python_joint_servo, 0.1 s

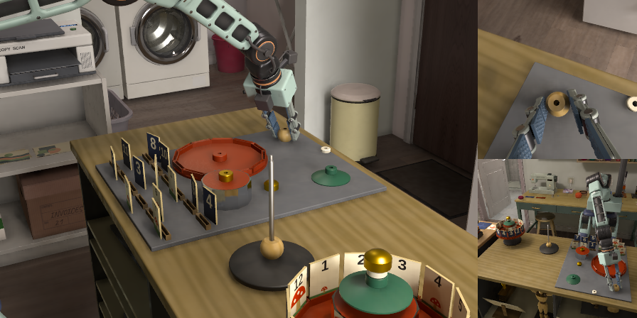R joints 9 73 28 59 -12 26 -34, 786 148 37, 41 33 -85, 62 -79 -1, 36. Torso joints 399. Base. Camera 119 -1088 582, 37 84 -40, 91 -42 -3
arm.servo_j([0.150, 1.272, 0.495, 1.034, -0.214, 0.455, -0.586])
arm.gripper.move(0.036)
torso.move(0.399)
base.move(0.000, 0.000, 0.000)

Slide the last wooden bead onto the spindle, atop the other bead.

arm.servo_j([0.150, 1.265, 0.494, 1.038, -0.214, 0.459, -0.584])
arm.gripper.move(0.026)
